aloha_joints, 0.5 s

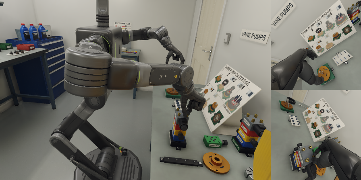R joints 108 76 -116 119 86 -42 5, 422 -272 169, 1 1 -100, 78 63 1, 0, tips 15 38 124, 17 56 126, 7 45 62, -10 43 56, -22 42 51. L joints 95 58 -84 132 62 -84 73, 413 190 247, 0 0 -100, -100 2 0, 72, tips 15 -3 125, 23 -90 126, 6 -91 126, -10 -40 66, -22 -39 59. Torso joints 316. Base. Camera 245 -865 530, -7 91 -41, 99 9 4
[1.657, 1.014, -1.462, 2.302, 1.080, -1.474, 1.279, 0.76, 0.015, -0.003, 0.125, 0.023, -0.090, 0.126, 0.006, -0.091, 0.126, -0.010, -0.040, 0.066, -0.022, -0.039, 0.059, 1.893, 1.321, -2.021, 2.074, 1.502, -0.740, 0.085, 0.00, 0.015, 0.038, 0.124, 0.017, 0.056, 0.126, 0.007, 0.045, 0.062, -0.010, 0.043, 0.056, -0.022, 0.042, 0.051, 0.316, 0.000, 0.000, 0.000]

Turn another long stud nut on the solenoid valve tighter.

[1.655, 1.013, -1.464, 2.302, 1.078, -1.473, 1.280, 0.76, 0.015, -0.002, 0.125, 0.023, -0.091, 0.126, 0.006, -0.091, 0.126, -0.010, -0.040, 0.066, -0.021, -0.039, 0.059, 1.914, 1.318, -2.045, 2.136, 1.286, -0.780, 0.426, 0.01, 0.022, 0.066, 0.111, 0.022, 0.026, 0.109, 0.007, 0.045, 0.062, -0.010, 0.043, 0.056, -0.022, 0.042, 0.051, 0.317, 0.000, 0.000, 0.000]
